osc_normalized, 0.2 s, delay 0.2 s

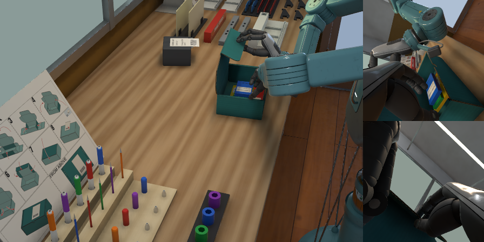R 514 -132 198, 100 4 -6, 6 0 100, 2, tips 15 40 123, 20 56 126, 3 58 126. L 441 -20 94, 44 -19 -88, -4 97 -23, 46, tips 14 -16 124, 21 -77 126, 4 -77 126. Base. Camera 274 1372 879, 24 -80 -55, -96 -29 1

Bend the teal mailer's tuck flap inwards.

[-0.089, -0.001, 0.073, 0.007, 0.092, 0.000, 0.83, -0.001, -0.019, 0.001, 0.001, 0.014, -0.002, -0.001, 0.020, -0.002, -0.003, 0.001, 0.035, 0.000, 0.000, 0.000, 0.06, 0.000, 0.000, 0.000, 0.000, 0.000, 0.000, 0.000, 0.000, 0.000, 0.000, 0.000, 0.000]
